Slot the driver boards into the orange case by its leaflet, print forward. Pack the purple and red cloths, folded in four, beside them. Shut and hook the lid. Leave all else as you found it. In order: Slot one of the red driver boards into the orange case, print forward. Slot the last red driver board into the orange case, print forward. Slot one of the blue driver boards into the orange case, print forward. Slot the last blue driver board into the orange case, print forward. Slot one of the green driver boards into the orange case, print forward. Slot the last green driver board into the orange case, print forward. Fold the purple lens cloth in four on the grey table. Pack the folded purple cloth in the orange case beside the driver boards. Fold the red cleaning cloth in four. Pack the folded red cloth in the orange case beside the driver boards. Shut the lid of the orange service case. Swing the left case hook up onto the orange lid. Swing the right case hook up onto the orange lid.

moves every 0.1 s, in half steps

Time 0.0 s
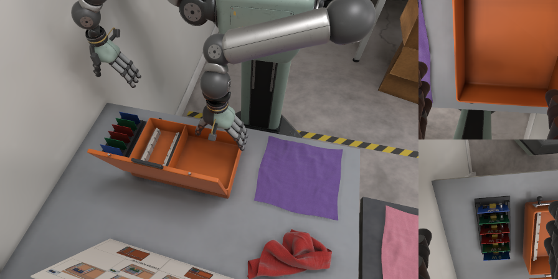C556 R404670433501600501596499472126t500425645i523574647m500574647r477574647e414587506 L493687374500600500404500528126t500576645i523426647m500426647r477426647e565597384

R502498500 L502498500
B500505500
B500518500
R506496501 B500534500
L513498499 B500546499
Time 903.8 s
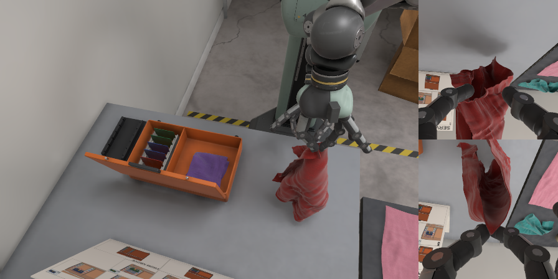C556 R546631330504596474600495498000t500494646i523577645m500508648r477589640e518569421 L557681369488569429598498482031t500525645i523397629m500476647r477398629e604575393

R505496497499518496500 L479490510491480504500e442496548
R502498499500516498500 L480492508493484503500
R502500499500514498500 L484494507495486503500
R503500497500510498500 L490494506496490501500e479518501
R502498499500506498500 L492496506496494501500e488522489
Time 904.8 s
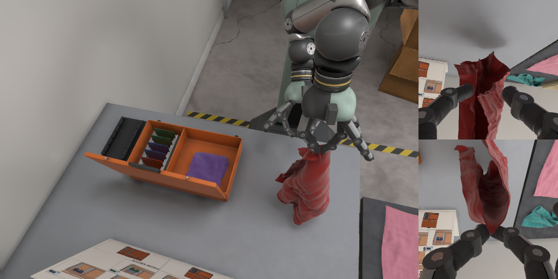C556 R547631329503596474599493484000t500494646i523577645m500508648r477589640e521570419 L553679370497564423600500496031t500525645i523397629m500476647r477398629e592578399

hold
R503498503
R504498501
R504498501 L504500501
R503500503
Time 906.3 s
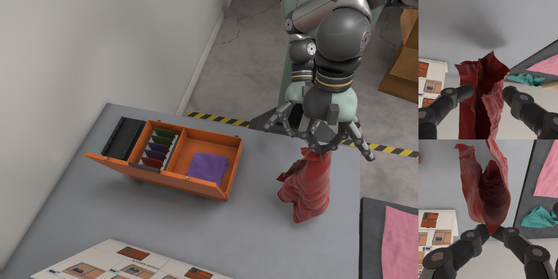C556 R547631329503596474599493484000t500494646i523577645m500508648r477589640e522570419 L553680370497564423600500496031t500525645i523397629m500476647r477398629e592578399

hold
hold
hold
L501496502500498500500t500499500m500501500e499496504
L500494502502496500500e500492508
L498492500502492500500e500494508
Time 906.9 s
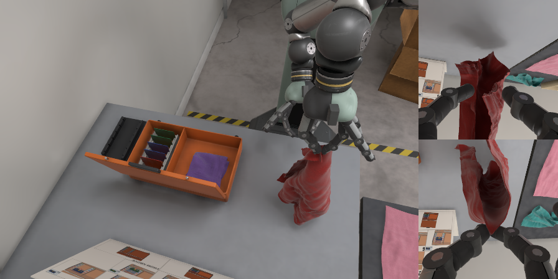C556 R547631329503596474599493484000t500494646i523577645m500508648r477589640e522570419 L553679370498565424600500497031t500525645i523397629m500477647r477398629e592577400

L499492496502488500500e500498502
L497492493504486501500
L498492489504486499500
L497494487504486499500
L495494485504484501500
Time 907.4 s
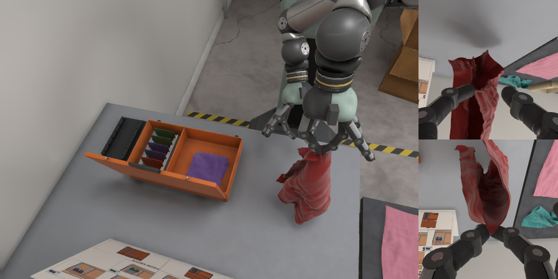C556 R547631329503596474599493484000t500494646i523577645m500508648r477589640e522570419 L552678367507567426600500510030t500524645i523397629m500477647r477398629e591577400

L496496483502484500500
L494496480502486500500
L494498480504488501500
L497498479504488501500
L502500474
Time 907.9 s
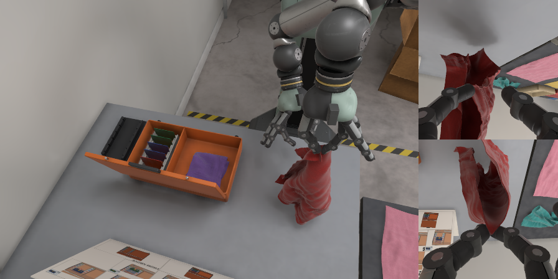C556 R547631329503596474599493484000t500494646i523577645m500508648r477589640e522570419 L551677361516570430597500523030t500524645i523397629m500477647r477398629e591580399

L507502471e502498499
L507502477e503494503
L506500485
hold
hold
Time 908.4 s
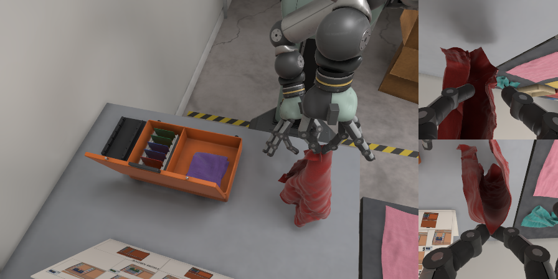C556 R547631329503596474599493484000t500494646i523577645m500508648r477589640e522570419 L552678356517570430597500523030t500524645i523397629m500477647r477398629e592579399

hold
hold
hold
hold
hold
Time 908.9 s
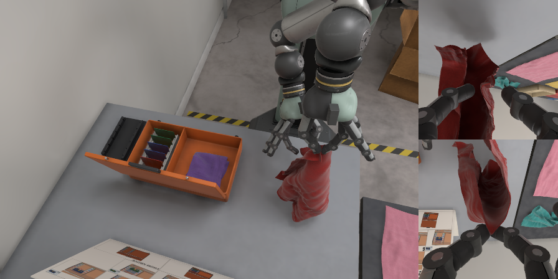C556 R547631329503596474599493484000t500494646i523577645m500508648r477589640e522571419 L552678356517570430597500523030t500524645i523397629m500477647r477398629e592579399

hold
hold
hold
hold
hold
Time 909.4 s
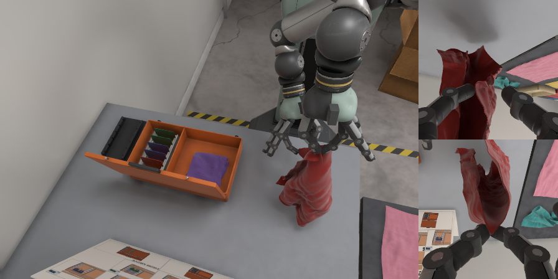C556 R547631329503596474599493484000t500494646i523577645m500508648r477589640e522571419 L552678356517570430597500523030t500524645i523397629m500477647r477398629e592579399

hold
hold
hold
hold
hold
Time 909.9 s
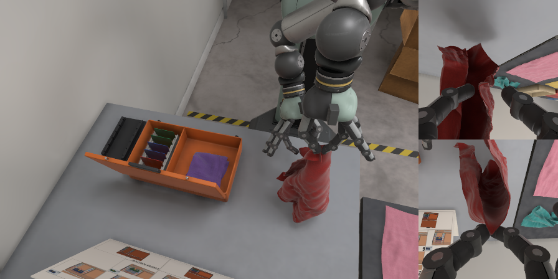C556 R547631329503596474599493484000t500494646i523577645m500508648r477589640e522571419 L552678356517570430597500523030t500524645i523397629m500477647r477398629e592579399

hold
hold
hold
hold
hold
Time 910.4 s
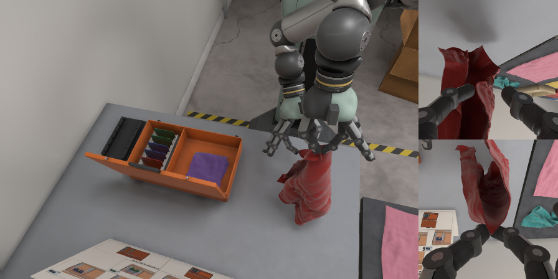C556 R547631329503596474599493484000t500494646i523577645m500508648r477589640e522571419 L552678356517570430597500523030t500524645i523397629m500477647r477398629e592579399

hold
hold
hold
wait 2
Lt500498500m500502500
Lt500495500m500505500
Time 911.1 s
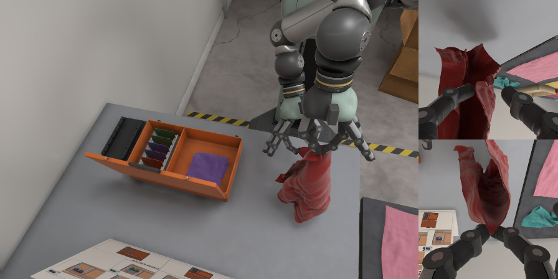C556 R547631329503596474599493484000t500494646i523577645m500508648r477589640e522571419 L552678356517570430597500523029t500524645i523397629m500477647r477398629e592579399

Lt500494500m500506500
Lt500494500m500506500
Lt500494500m500506500
Lt500494500m500506500
Lt500494500m500506500
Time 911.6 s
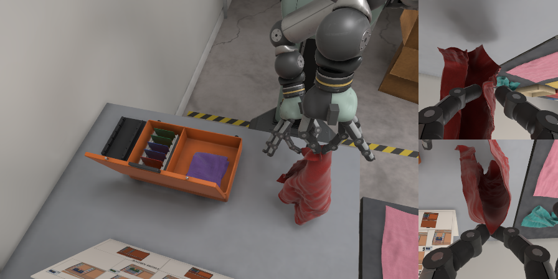C556 R547631329503596474599493484000t500494646i523577645m500508648r477589640e522571419 L552678356517570430597500523013t500516645i523397629m500486647r477398629e592579399

Lt500494500m500506500
Lt500494500m500506500
Lt500494500m500506500
Lt500498499m500502499
Lt500495498i500502502m500508497r500501502
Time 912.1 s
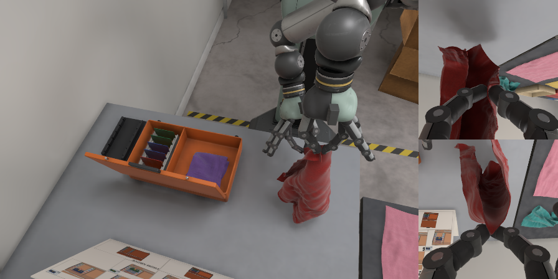C556 R547631329503596474599493484000t500494646i523577645m500508648r477589640e522571419 L552678356517570430597500523000t500510646i523397629m500492648r477398629e592579399

Lt500490496i500505505m500515493r500504504
Lt500488495i500506505m500519491r500506505
Li500506505m500518491r500508506
Li500506505r500508506
Li500506505r500505504
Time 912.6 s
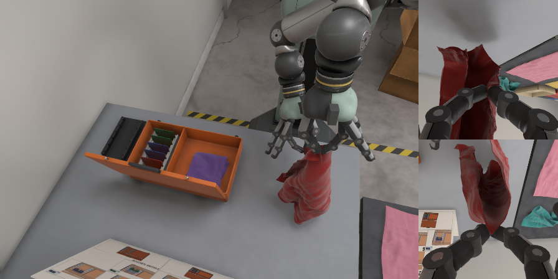C556 R547631329503596474599493484000t500494646i523577645m500508648r477589640e522571419 L552678356517570430597500523000t500509645i523404635m500493647r477409638e592579399

Li500507505
hold
Lr500501500
Li500503502r500501500
Li500504502r500501501
